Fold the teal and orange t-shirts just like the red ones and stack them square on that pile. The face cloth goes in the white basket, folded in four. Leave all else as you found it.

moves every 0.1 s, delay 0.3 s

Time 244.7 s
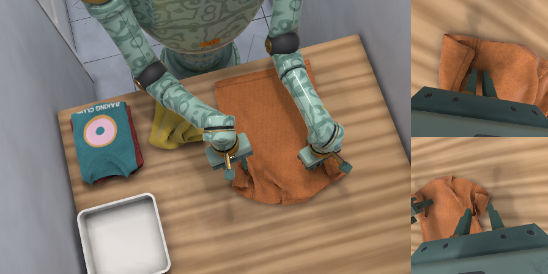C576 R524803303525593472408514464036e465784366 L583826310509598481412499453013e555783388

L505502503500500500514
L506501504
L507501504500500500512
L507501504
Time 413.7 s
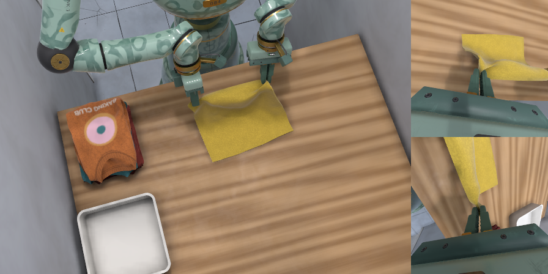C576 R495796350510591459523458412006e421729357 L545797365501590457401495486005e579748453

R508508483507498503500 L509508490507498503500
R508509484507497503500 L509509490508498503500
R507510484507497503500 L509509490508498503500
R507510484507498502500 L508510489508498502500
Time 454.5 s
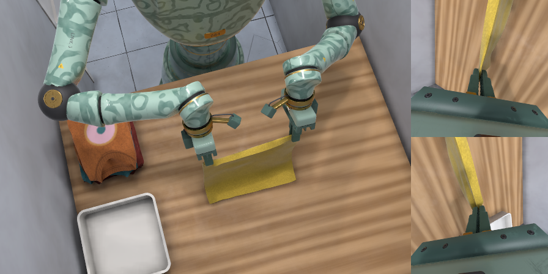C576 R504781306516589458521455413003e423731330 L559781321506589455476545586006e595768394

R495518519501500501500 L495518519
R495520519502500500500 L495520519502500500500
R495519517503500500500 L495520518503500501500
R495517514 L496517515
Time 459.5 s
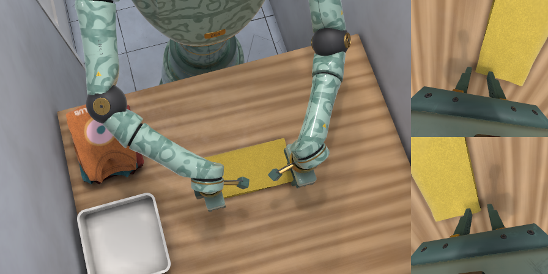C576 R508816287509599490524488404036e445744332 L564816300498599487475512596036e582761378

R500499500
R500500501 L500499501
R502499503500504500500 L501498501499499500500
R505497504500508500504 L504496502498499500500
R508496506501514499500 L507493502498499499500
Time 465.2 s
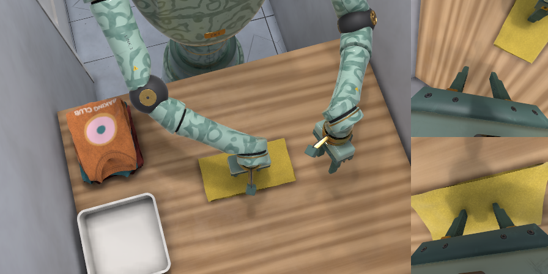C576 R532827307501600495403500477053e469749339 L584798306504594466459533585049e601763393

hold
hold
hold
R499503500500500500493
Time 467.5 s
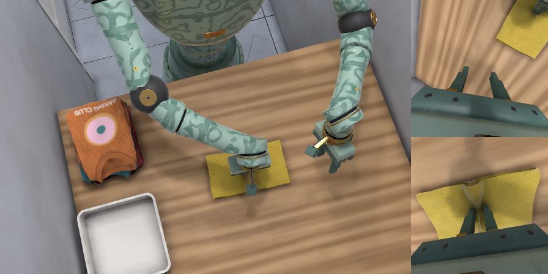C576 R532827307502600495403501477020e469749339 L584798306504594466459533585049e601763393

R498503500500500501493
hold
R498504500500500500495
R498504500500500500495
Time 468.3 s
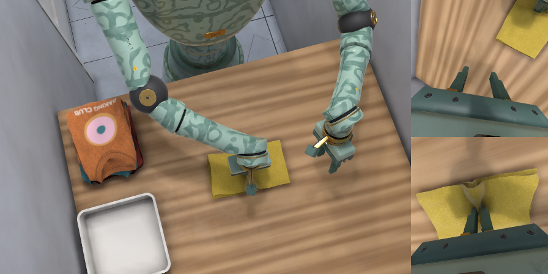C576 R532827307502600495403501477009e469749339 L584798306504594466459533585049e601763393

R499499500
R499494500500501501500
R499486500
R499480500
R499477500 L500499501499500500500
R500477500
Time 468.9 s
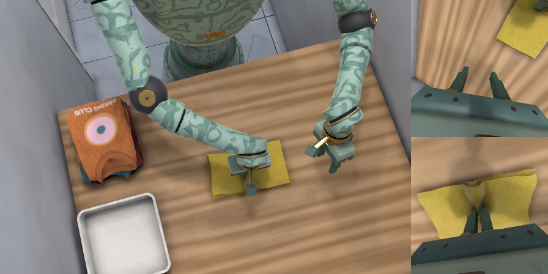C576 R532826307502600495403501477009e468749339 L584798306504594466459533585049e601764393

R500477500
R499478499500501501500
R500478499
R500477500499500500500
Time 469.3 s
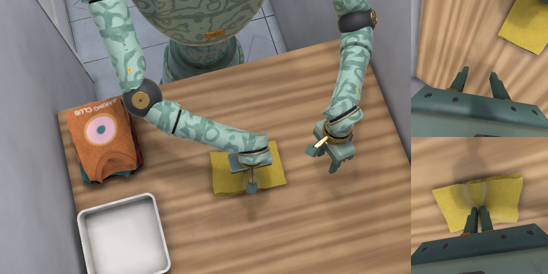C576 R532818307502600495403500478009e465745336 L584798306504594465459533585049e601764393

R500477499
R499478499
R500478499499500500500
R500477499
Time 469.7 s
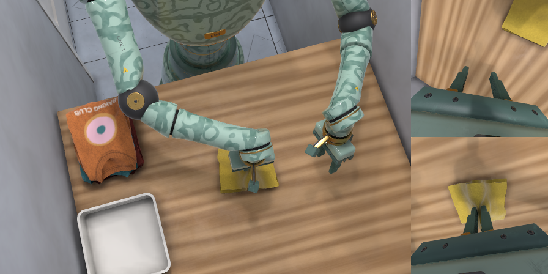C576 R532808307501600494402500478009e463741333 L584798306504594465459533585049e601764393

R500477499499500500500
R499478499
R499482499499500500500
R500487500
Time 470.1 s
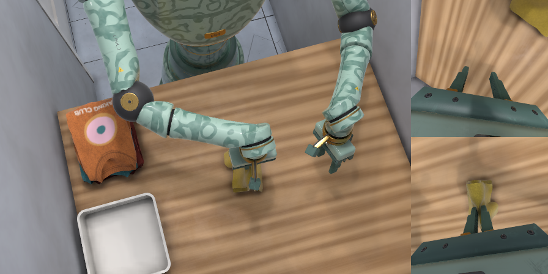C576 R532799306502600493403500478009e462737331 L584798306504594465459533585049e601764393

R500493500
R500497500
hold
hold
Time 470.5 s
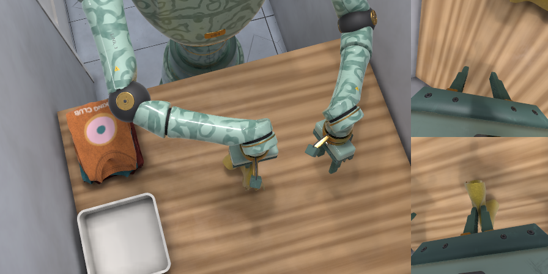C576 R532791306502600492403500477009e461733329 L584798306504594465459533585049e601764393

hold
hold
hold
hold
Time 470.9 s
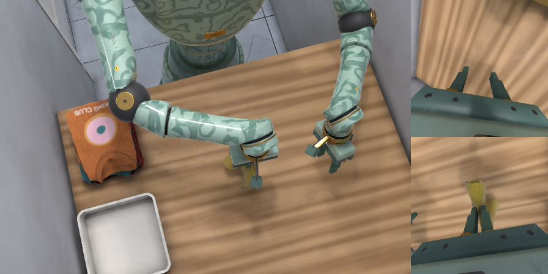C576 R532791306502600492403500477009e461732329 L584798306504594465459533585049e601764393

hold
hold
hold
hold
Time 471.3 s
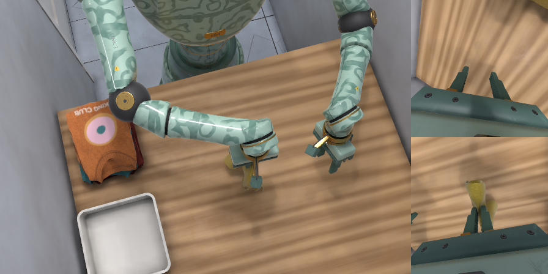C576 R532791306502600492403500477009e461732329 L584798306504594465459533585049e601764393

hold
hold
hold
hold
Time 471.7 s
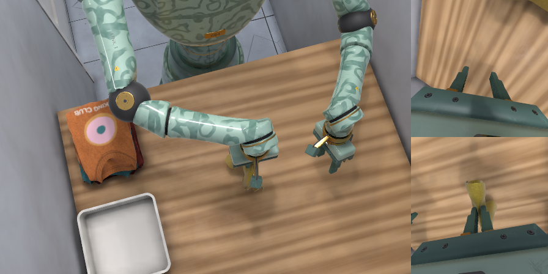C576 R532791306502600492403500477009e461732329 L584798306504594465459533585049e601764393

hold
hold
hold
hold
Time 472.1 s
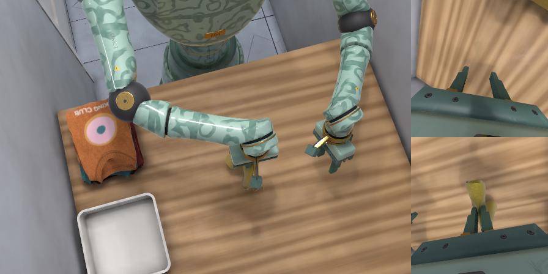C576 R532791306502600492403500477009e461732329 L584798306504594465459533585049e601764393

hold
hold
hold
hold
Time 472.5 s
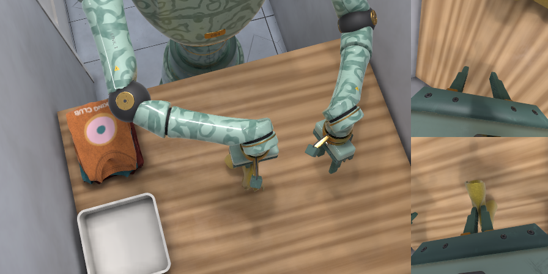C576 R532791306502600492403500477009e461732329 L584798306504594465459533585049e601764393

hold
hold
hold
R494499494499500500500
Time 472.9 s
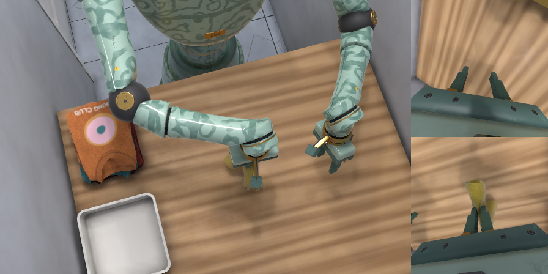C576 R532791306502600492403500477009e461732329 L584798306504594465459533585049e601764393

R487499487498500500500
R479500480497500499500
R473500474497499499500
R470500472496499499500
R468500472496499499500
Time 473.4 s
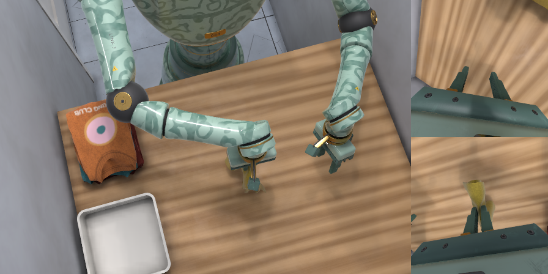C576 R529791303502600491403500477009e459732329 L584798306504594465459533585049e601764393

R468500474496499500500
R468500474496499500500
R467501473497500500500
R465501473497500500500
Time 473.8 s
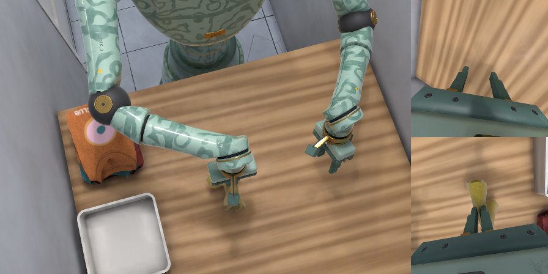C576 R517791292504599486403500476009e448733328 L584798306504594465459533585049e601764393

R463501474497500500500
R464501476497500500500
R465501478
R467501481498500501500
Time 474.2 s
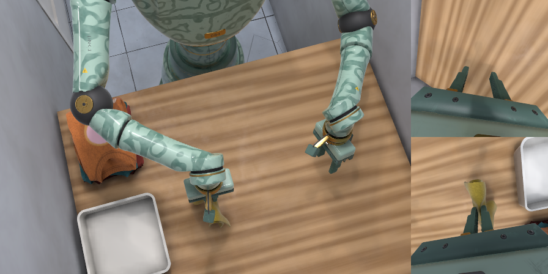C576 R505791283504598482403499475009e438733328 L584798306504594465459533585049e601764393

R470502485497500501500
R472503488
R474504490499501501500
R476504491499501501500
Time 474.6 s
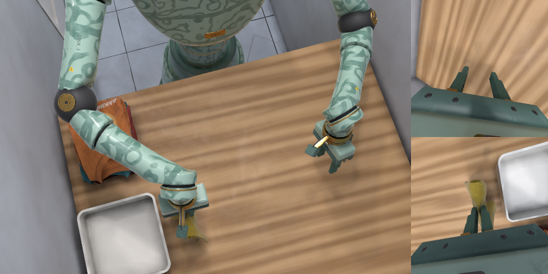C576 R489792272504598479403498475009e430733329 L584798306504594465459533585049e601764393

R477505492499500502500
R477505492499500502500
R478506493
R477506493498500501500
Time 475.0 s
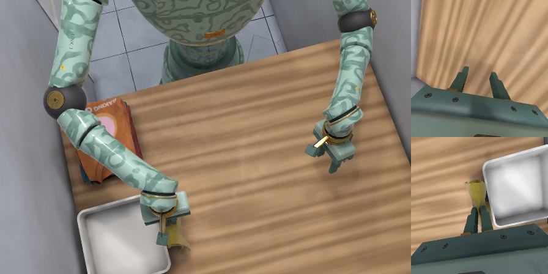C576 R478794268503597477403497476009e424734330 L584798306504594465459533585049e601764393

R479506494498500502500e490498503
R479506495
R480506495499501502500
R480506495499501502500
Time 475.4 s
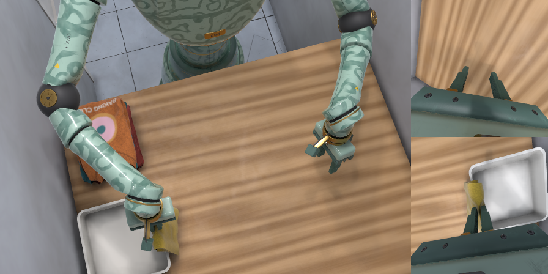C576 R470796265501597476403495476009e420735332 L584798306504594465459533585049e601764393

R481506495499500503500
R483507496
R486506497500500502500
R490504498
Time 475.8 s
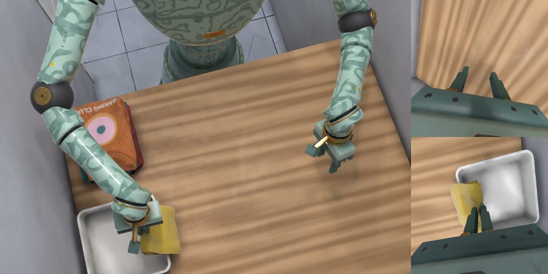C576 R460799262498597474403492476009e417734333 L584798306504594465459533585049e601764393

R495502499
hold
R499499500
hold
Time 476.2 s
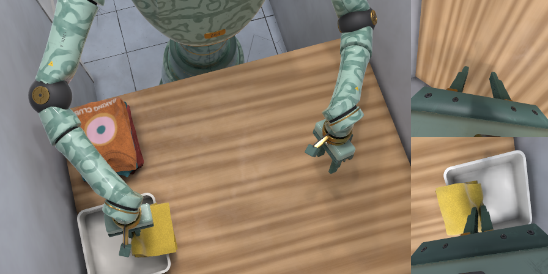C576 R454802261496597474403490476009e416735334 L584798306504594465459533585049e601764393

hold
hold
hold
hold
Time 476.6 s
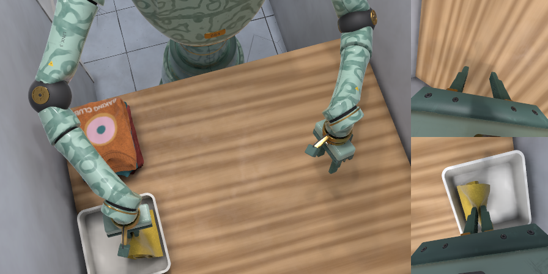C576 R454802261496597474403490476009e415735334 L584798306504594465459533585049e601764393

hold
hold
hold
hold
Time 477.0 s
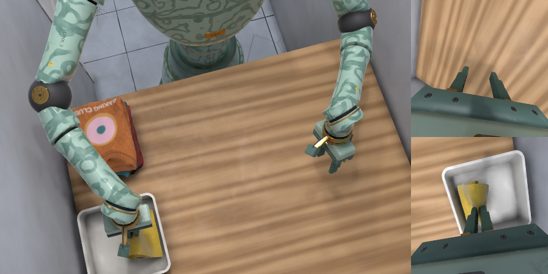C576 R454802261496597474403490476009e415735334 L584798306504594465459533585049e601764393

hold
R497501499499500501500
R493502498499500502500
R488504498499501503500
R485506497498501503500
R484507497498500503500
R485507497498500503500
R485508497498500504500
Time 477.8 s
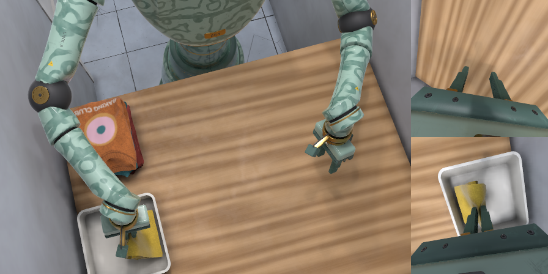C576 R451803260494596473404487477009e415736334 L584798306504594465459533585049e601764393

R485508497498501504500
R486508497497501504500
R486509497497500504500
R486510497497500504500
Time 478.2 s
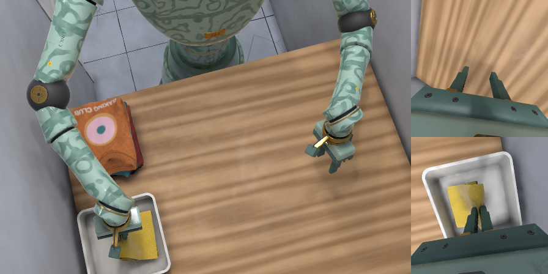C576 R446806259490595471404483477009e414737335 L584798306504594465459533585049e601764393

R487510498497500504500
R487511498497501504500
R487511498497501504500
R488511498497500504500
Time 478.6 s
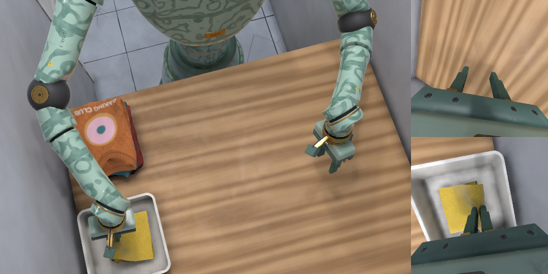C576 R440810257485594468405478478009e414738336 L584798306504594465459533585049e601764393

R488511498498500504500
R488511497498501503500
R489511498498500503500
R491510499498500503500
